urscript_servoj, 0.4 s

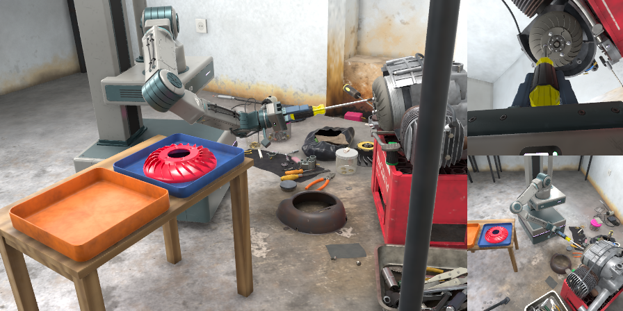R joints 73 105 43 120 -69 -68 76, 558 -54 395, 97 13 19, 6 63 -77, 31. Torso joints 123. Base. Camera 746 -1589 952, -25 87 -42, 97 25 -6
servoj([1.2724, 1.8378, 0.7442, 2.0857, -1.2022, -1.1848, 1.3265])
rq_move(184)
set_torso([0.123])
set_base([0.000, 0.000, 0.0000])

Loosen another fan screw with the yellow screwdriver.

servoj([1.2720, 1.8358, 0.7462, 2.0813, -1.2010, -1.1846, 1.3284])
rq_move(206)
